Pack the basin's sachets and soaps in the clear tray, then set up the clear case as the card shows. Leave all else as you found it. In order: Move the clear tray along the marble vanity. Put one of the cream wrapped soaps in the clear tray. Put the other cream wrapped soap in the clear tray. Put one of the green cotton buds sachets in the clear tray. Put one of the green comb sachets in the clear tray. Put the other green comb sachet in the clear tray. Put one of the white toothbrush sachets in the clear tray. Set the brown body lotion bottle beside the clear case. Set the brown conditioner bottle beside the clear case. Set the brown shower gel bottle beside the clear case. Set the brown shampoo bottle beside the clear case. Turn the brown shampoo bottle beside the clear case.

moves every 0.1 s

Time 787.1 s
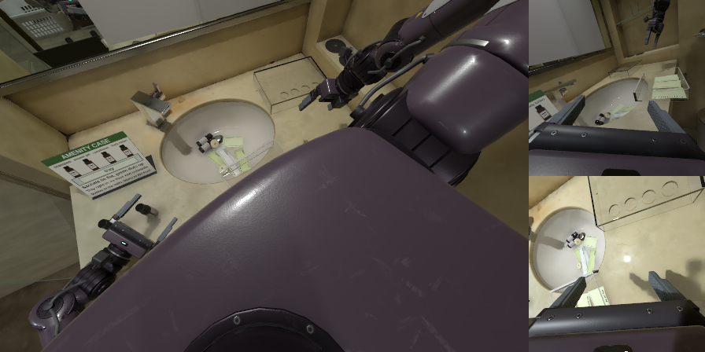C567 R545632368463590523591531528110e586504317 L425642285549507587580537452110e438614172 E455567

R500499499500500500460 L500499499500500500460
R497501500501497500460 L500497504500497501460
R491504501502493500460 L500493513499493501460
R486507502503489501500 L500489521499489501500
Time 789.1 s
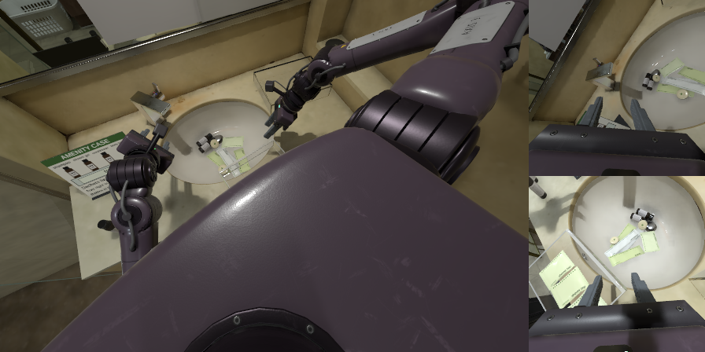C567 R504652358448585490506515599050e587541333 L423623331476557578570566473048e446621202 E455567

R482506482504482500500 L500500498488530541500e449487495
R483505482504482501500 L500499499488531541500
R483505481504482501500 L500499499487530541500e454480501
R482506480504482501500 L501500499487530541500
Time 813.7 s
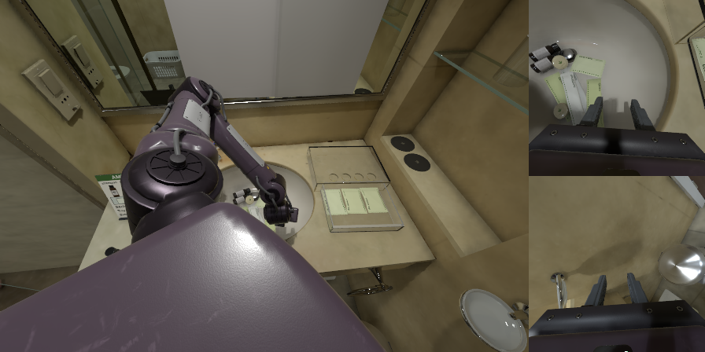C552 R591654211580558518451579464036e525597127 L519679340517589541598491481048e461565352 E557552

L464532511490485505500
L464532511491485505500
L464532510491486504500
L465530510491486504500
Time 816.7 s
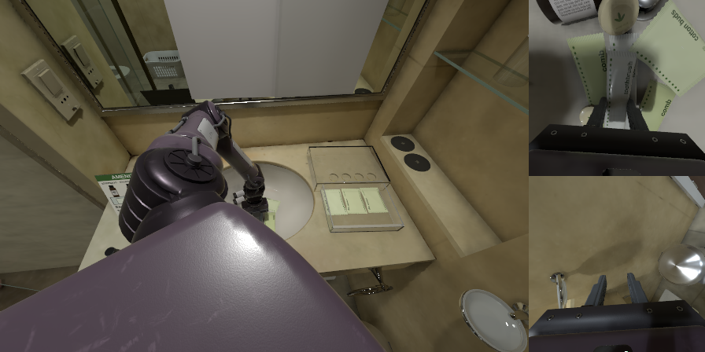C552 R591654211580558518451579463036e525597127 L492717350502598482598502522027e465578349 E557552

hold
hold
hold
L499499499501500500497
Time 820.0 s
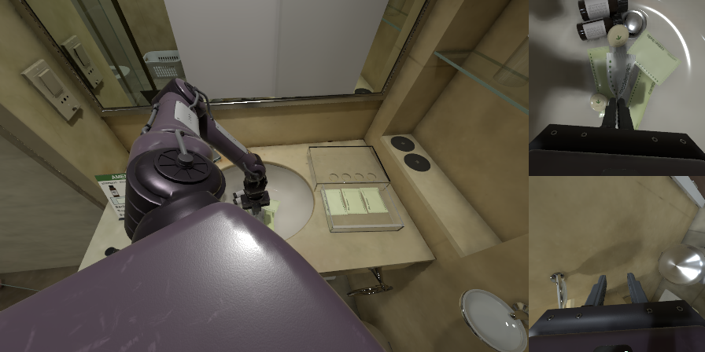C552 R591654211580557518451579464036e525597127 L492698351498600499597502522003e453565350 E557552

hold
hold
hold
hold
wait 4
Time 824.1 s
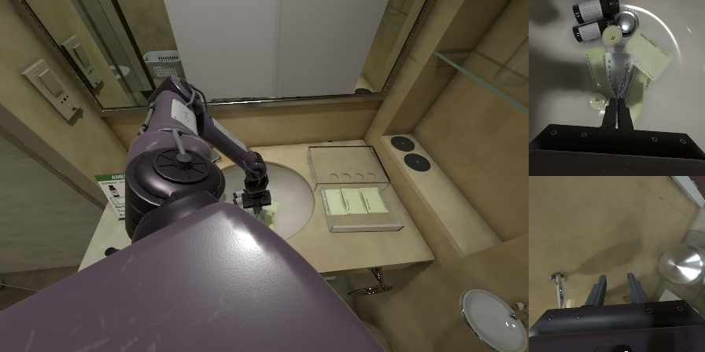C552 R591654211580558518451579463036e525597127 L494694351499600501599501515003e451563350 E557552

L522471495503515497500
L525469495504517497500
L527468494504518497500
L528468493504518497500
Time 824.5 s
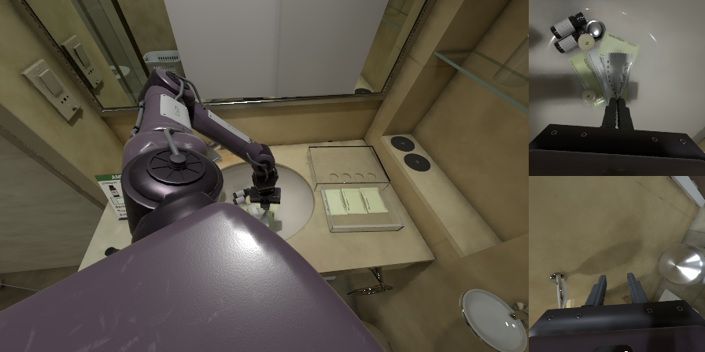C552 R591654211580557518451579463036e525597127 L505681349505600506599496489003e448559349 E557552

L528469493504518497500
L529469493504518497500
L529468493504517496500
L529468493504517496500
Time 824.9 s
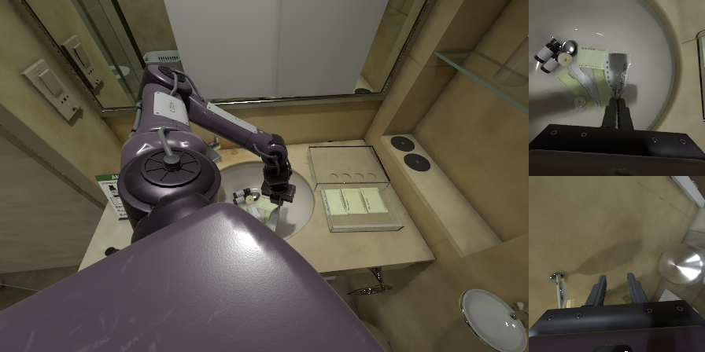C552 R591654211580558518451579464036e525597127 L518667346512599510592492462003e448557350 E557552

L528469493504518497500e508493504
L528469493503518497500
L529469493503518497500
L530471492504518497500
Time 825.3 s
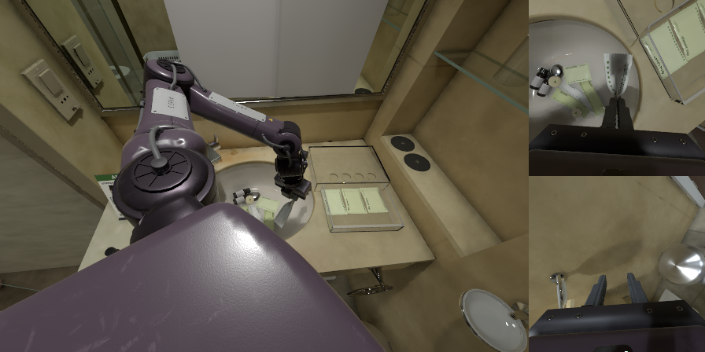C552 R591654211580558518451579464036e525597127 L531653344520597511578491438003e451555351 E557552

L531474492504517496500
L534479492504517496500
L537484491504518497500
L539488490504518497500
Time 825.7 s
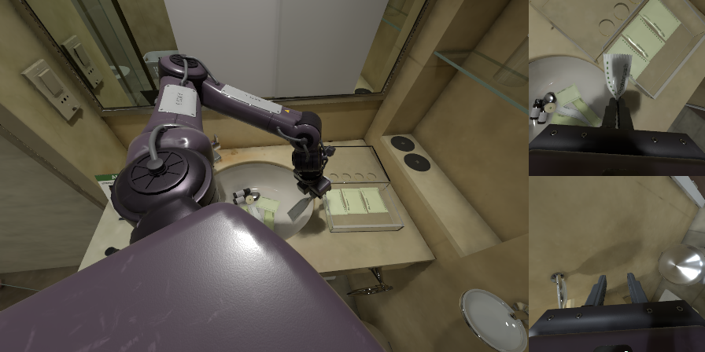C552 R591654211580557518451579464036e525597127 L546644340528595510557492418003e460554353 E557552

L541491489504518496500
L541492489504518496500
L540491489504517496500
L540491489504517496500e531497500
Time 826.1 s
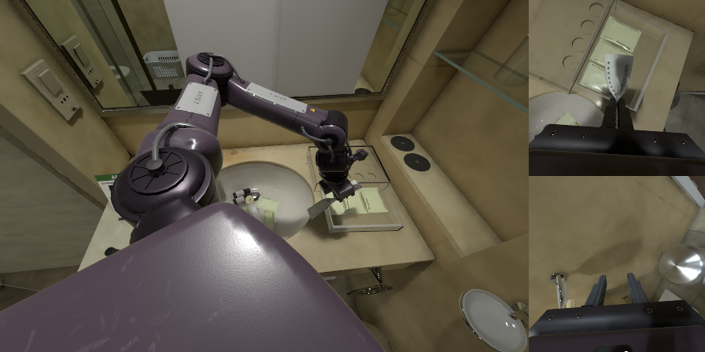C552 R591654211580558518451579464036e525597127 L565640336536593507532495406003e473553355 E557552

L539493490504517497500e532495500
L536497491503516497500
L530504492503514497500
L522515493502509498500
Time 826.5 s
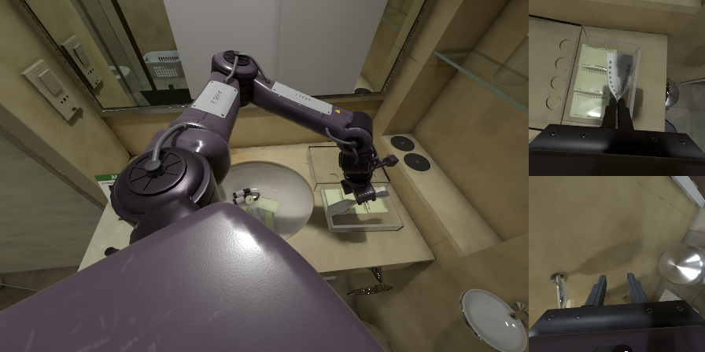C552 R591654211580558518451579464036e524597127 L579639332540591503511499401003e486553354 E557552

L516524496501505498500
L513529499501503499500
L513532500
L515533500
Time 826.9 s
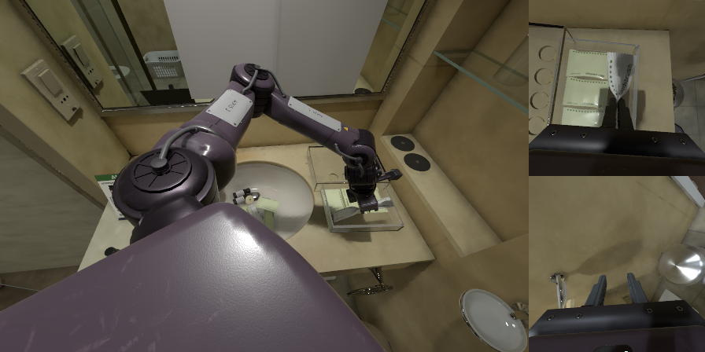C552 R591654211580558518451579464036e525597127 L588652331542591502503500400003e494559352 E557552

L516531500
L514527499
L512523499
L509517500
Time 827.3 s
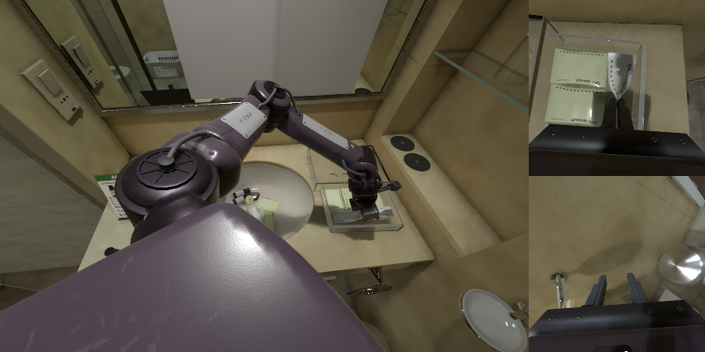C552 R590654211580558518451579464036e524597127 L594664331542591501503500400003e502566348 E557552

L505511500500500499533
L501505500
hold
L500499499
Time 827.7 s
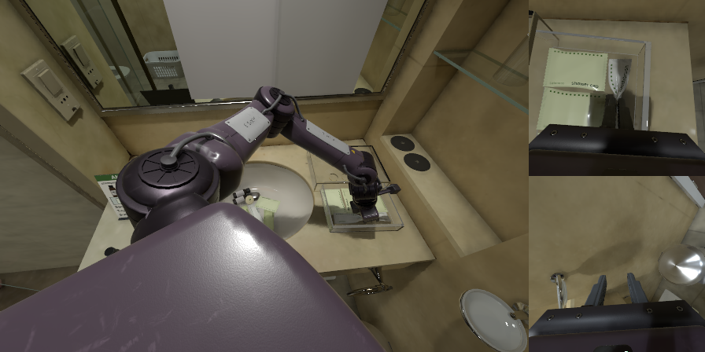C552 R590654211580558518451579464036e524597127 L596669331542591501503500400010e504567347 E557552

hold
hold
hold
hold
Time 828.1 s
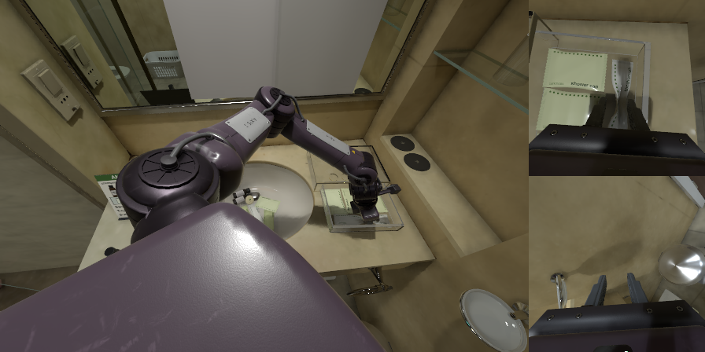C552 R591654211580558518451579464036e524597127 L597669331542591501503500400036e504568347 E557552

hold
hold
L499499500
hold
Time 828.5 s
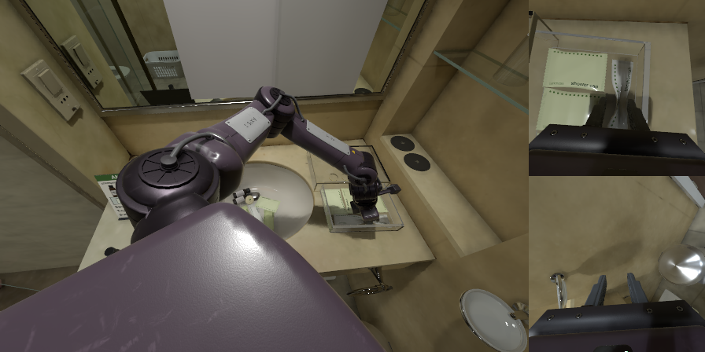C552 R591654211580558518451579464036e524597127 L596669331542591501503500400036e504568347 E557552

hold
hold
hold
hold
hold
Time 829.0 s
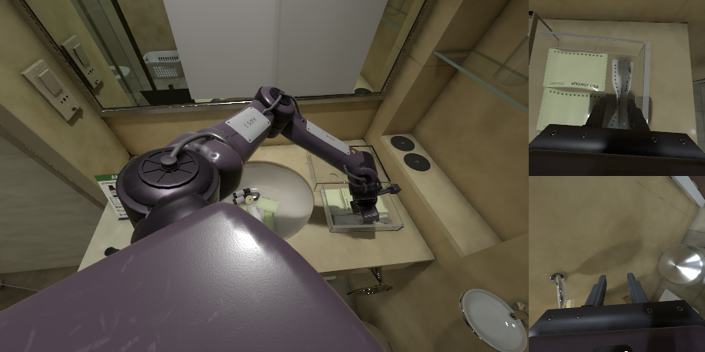C552 R591654211580558518451579464036e524597127 L596669331542591501503500400036e504567347 E557552

hold
hold
hold
hold
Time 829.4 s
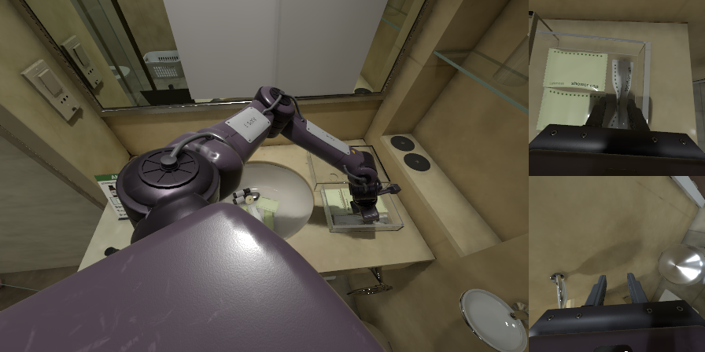C552 R591654211580558518451579464036e524597127 L596669331542591501503500400036e504567347 E557552

hold
hold
hold
hold
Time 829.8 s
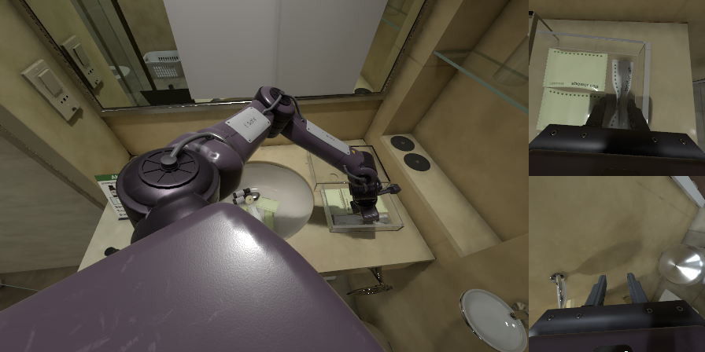C552 R591654211580558518451579464036e524597127 L596669331542591501503500400036e504567347 E557552

hold
hold
hold
hold
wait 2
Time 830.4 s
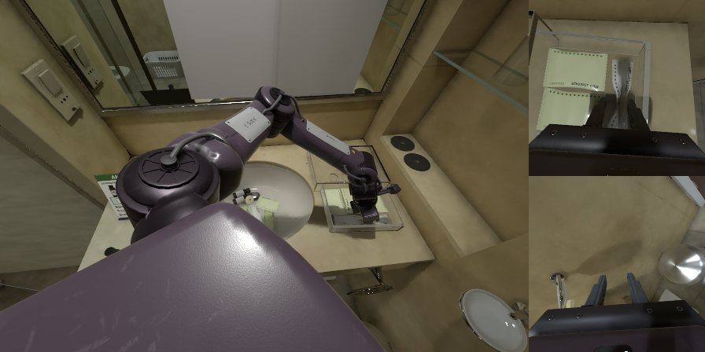C552 R591654211580558518451579464036e524597127 L596669331542591501503500400036e504567347 E557552

hold
hold
hold
hold
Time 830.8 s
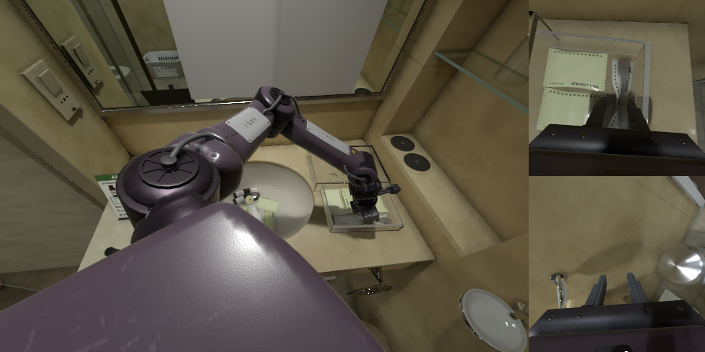C552 R591654211580558518451579464036e524597127 L596669331542591501503500400036e504567347 E557552

hold
hold
hold
hold
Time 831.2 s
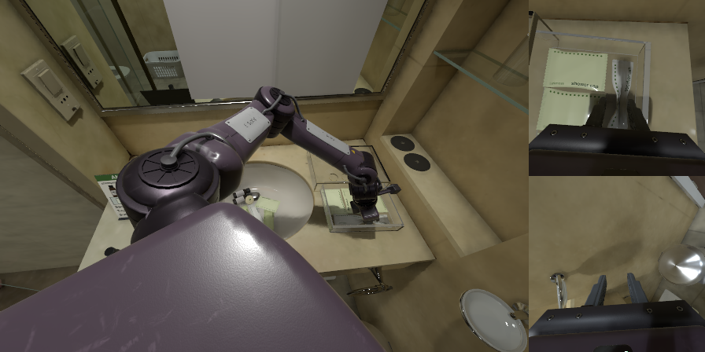C552 R591654211580558518451579464036e524597127 L596669331542591501503500400036e504567347 E557552

hold
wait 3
L497488500
L495476500500499500524e493485506
L490470503500496500500
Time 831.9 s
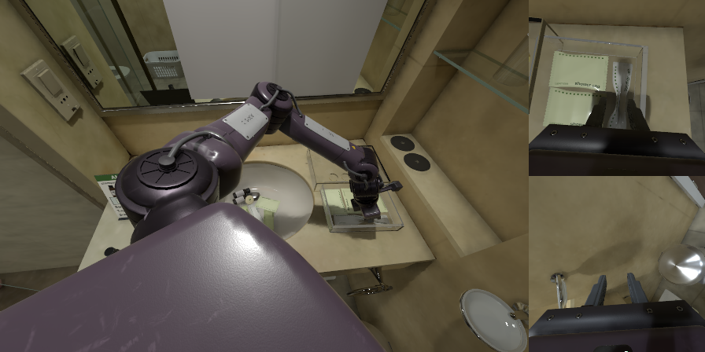C552 R590654211580558518451579464036e524597127 L596663331543591502503500400036e502564348 E557552

L481471506500493500500
L473477510500489500500
L466485513500486501500
L461491514500484501500
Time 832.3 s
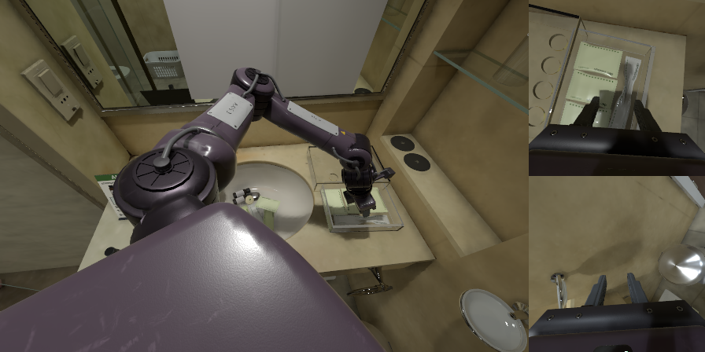C552 R591654211580558518451579464036e525597127 L584653336541591509519500402060e491559353 E557552

L458496515500483501500
L456499514500483501500
L456500513500482501500
L456504512500482501500
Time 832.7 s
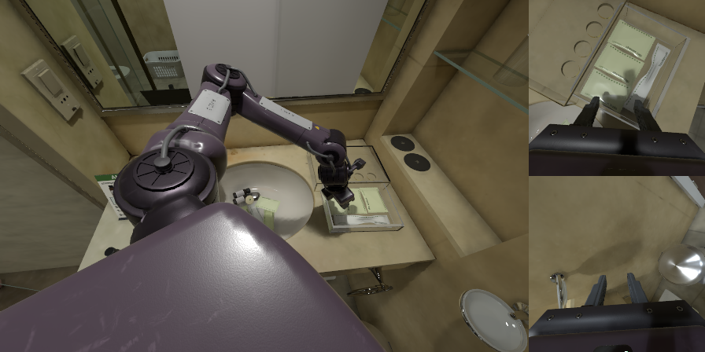C552 R591654211580558518451579464036e525597127 L568652341537591518542501409060e476559355 E557552

L457508510500483501500
L458513508500483501500e479500497
L460517506500482501500
L462522504500482500500
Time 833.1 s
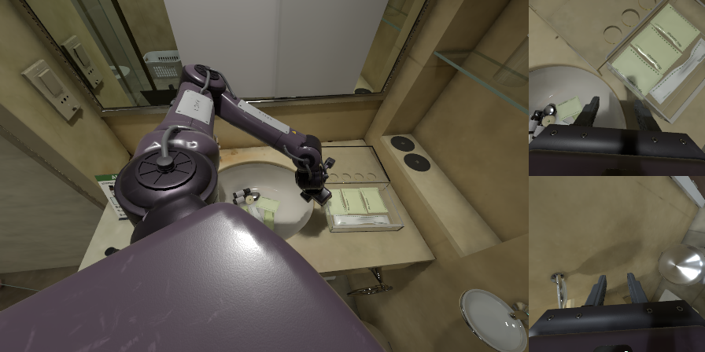C552 R591654211580558518451579464036e525597127 L547658346529592528567501426060e465559354 E557552

L462526502500482501500
L462526500500483501500
L462526499501483501500
L462526497501482501500
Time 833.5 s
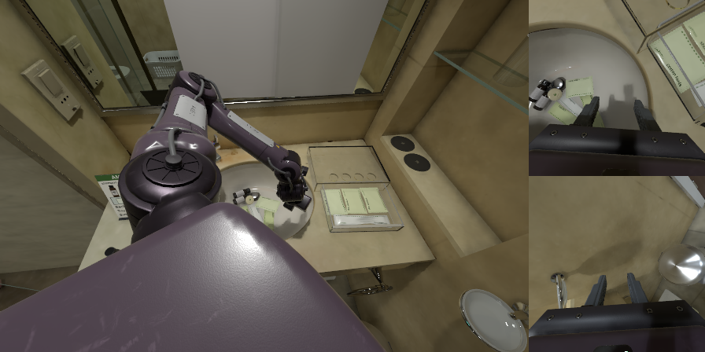C552 R591654211580558518451579464036e525597127 L530670347519592535585502447060e460562353 E557552

L463526496500482500500
L463526495500482500500
L463525493500482501500
L463526492500483501500e503509499
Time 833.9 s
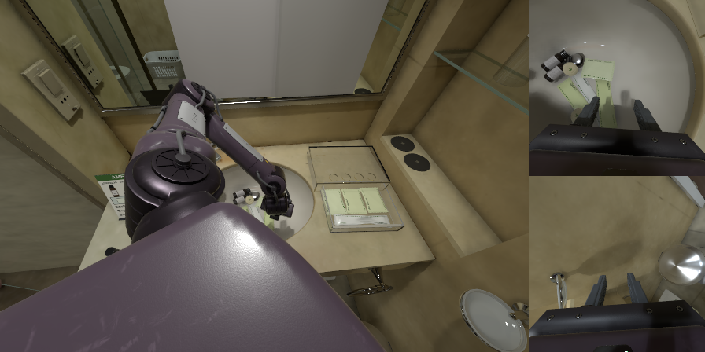C552 R591654211580558518451579464036e525597127 L514682345508592539596503473060e458567351 E557552

L463526491500483501500
L464525489500482500500
L464525488500482500500
L465525488500484501500
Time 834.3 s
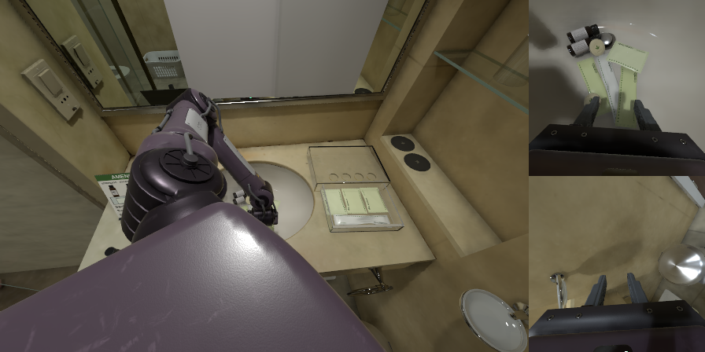C552 R591654211580558518451579464036e525597127 L497694341497592539600503501060e459572350 E557552

L467523489500485501500
L472519490500487501500
L479514492500490500500
L489507496500494500500
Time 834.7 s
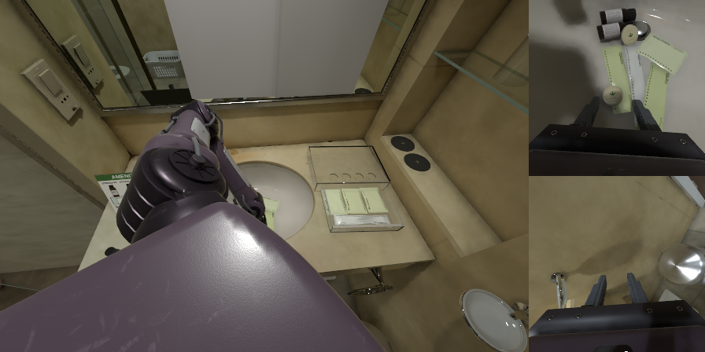C552 R591654211580558518451579464036e525597127 L485703337488592538598504520060e459577349 E557552

hold
L500499499
hold
L500501500
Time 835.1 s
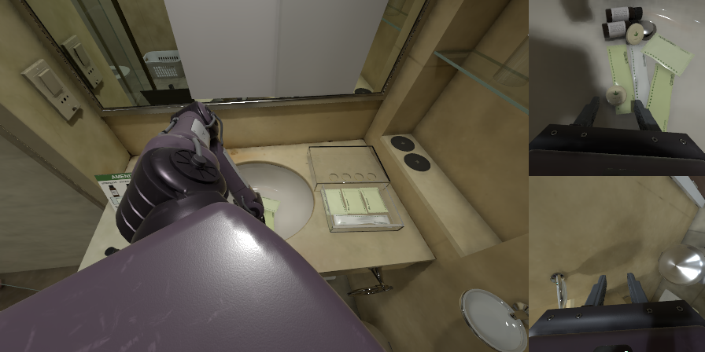C552 R591654211580558518451579464036e525597127 L484703336487592537597504522060e459578348 E557552

L498508504500500501500
L497516508500500502500
L497520509500500502500e513511498
L496520507e513511497
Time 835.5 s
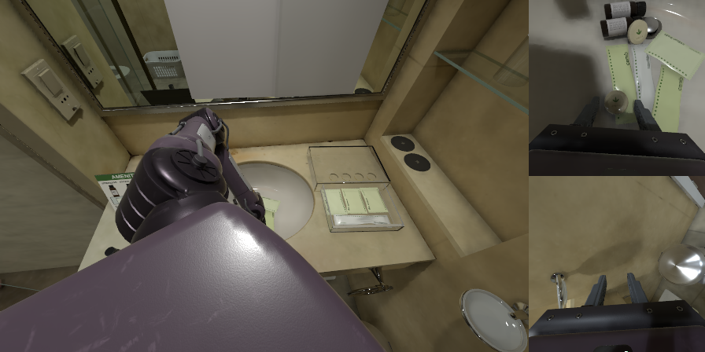C552 R591654211580558518451579463036e525597127 L483711340485592537597507522060e463581348 E557552

L497515504500500501500
L498511501499501502500
L500505500
L500501499500500500500
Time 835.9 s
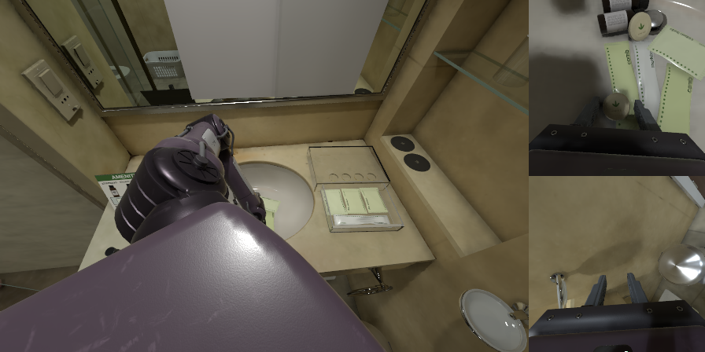C552 R591654211580558518451579464036e525597127 L483716341484592537597509522060e466585347 E557552

hold
L499499499500500500479
hold
hold
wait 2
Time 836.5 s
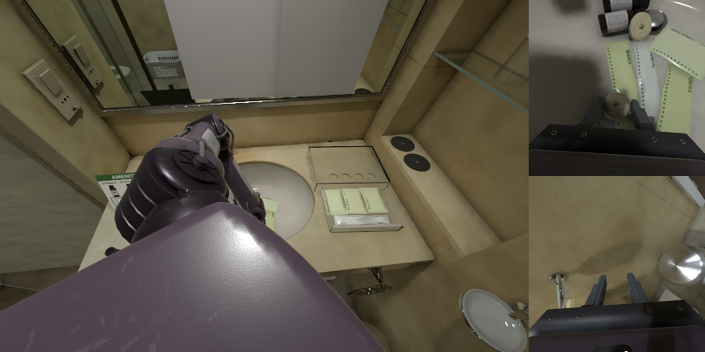C552 R591654211580558518451579464036e525597127 L483715341484592537597509521046e466585347 E557552

hold
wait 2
L500499500501500500493
L500499499501500500504
hold
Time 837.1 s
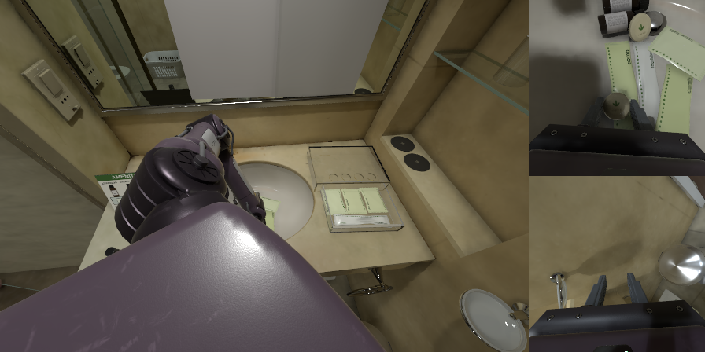C552 R591654211580558518451579464036e525597127 L483715341484591537597509522046e466585347 E557552

hold
hold
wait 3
L503489504
L508478508500501499500
